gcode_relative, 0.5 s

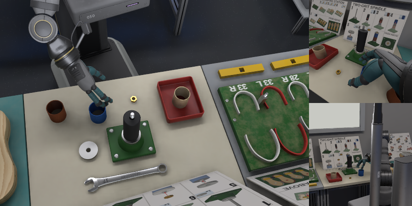R 518 -121 88, 10 56 -82, 98 -18 0, 63, tips 12 1 104, 18 77 106, 3 77 105. Camera 941 -248 824, -39 27 -88, 43 90 9

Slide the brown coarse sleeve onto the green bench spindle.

G91 G1 X-37.1 Y-94.7 Z1.8 A0.2 B-0.2 C-11.2 S63.4
